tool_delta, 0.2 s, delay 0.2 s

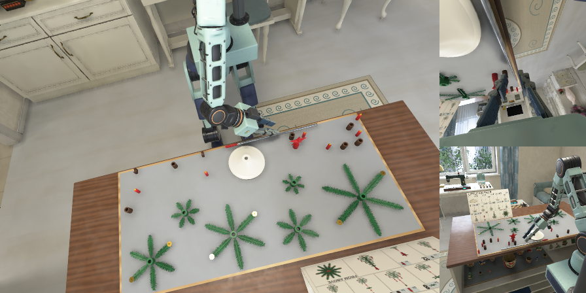R 98 772 436, 68 71 16, -22 -1 98, 30. Camera 849, -12 90 43, 99 13 0

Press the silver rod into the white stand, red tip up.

R502500502501500500500
